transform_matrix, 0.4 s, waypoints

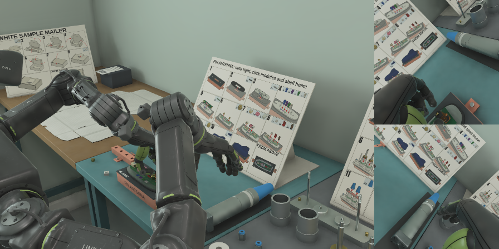R 410 -274 152, 0 1 -100, 98 18 1, 96, tips 15 -12 123, 21 106 124, 4 106 125, -13 107 122, -28 104 102. L 412 -57 74, 1 -3 -100, -97 26 -1, 11, tips 17 -29 106, 17 -65 108, 7 -44 72, -10 -41 62, -21 -39 56. Base. Camera -93 -928 641, 53 75 -40, 80 -59 -6
right matrix: -0.178 0.984 0.004 0.410 0.984 0.178 0.008 -0.274 0.007 0.005 -1.000 0.152; gripper: 0.096; thumb: 0.015 -0.012 0.123; index: 0.021 0.106 0.124; middle: 0.004 0.106 0.125; ring: -0.013 0.107 0.122; little: -0.028 0.104 0.102
left matrix: -0.260 -0.965 0.005 0.412 -0.965 0.260 -0.030 -0.057 0.028 -0.013 -1.000 0.074; gripper: 0.011; thumb: 0.017 -0.029 0.106; index: 0.017 -0.065 0.108; middle: 0.007 -0.044 0.072; ring: -0.010 -0.041 0.062; little: -0.021 -0.039 0.056
base: 0.000 0.000 0.000

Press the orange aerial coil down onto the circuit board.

right matrix: -0.178 0.984 0.004 0.410 0.984 0.178 0.008 -0.275 0.007 0.006 -1.000 0.152
left matrix: -0.260 -0.966 0.006 0.413 -0.965 0.260 -0.030 -0.057 0.027 -0.013 -1.000 0.086; thumb: 0.018 -0.029 0.106; middle: 0.007 -0.044 0.073; ring: -0.010 -0.041 0.066; little: -0.022 -0.039 0.059
